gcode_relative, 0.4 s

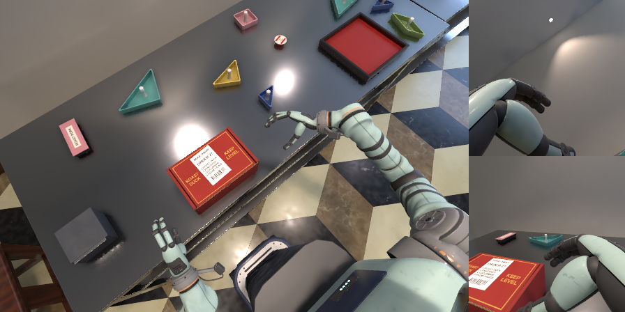R 437 -211 180, 13 78 -61, 98 -2 19, 70, tips 13 -2 104, 18 80 105, 3 80 105. L 425 181 175, 91 -24 -34, -36 -9 -93, 60, tips 13 -3 105, 18 -75 105, 3 -75 105. Base. Camera 255 93 826, 30 -24 -92, -63 -77 -1

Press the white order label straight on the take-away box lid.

M2
